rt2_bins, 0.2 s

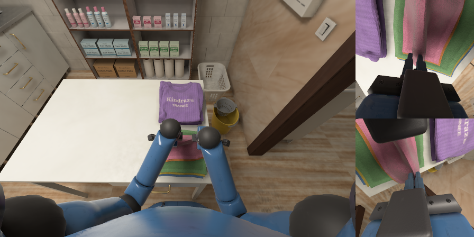R 438 -109 937, 45 -2 -89, 89 -4 45, 7. L 445 23 902, 28 -1 -96, -96 4 -28, 13. Base. Head 0 55. Camera 102 0 1582, 57 0 -82, 0 -100 0

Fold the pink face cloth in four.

0 128 127 126 128 130 128 238 128 128 127 128 130 128 186 128 128 128 128 128
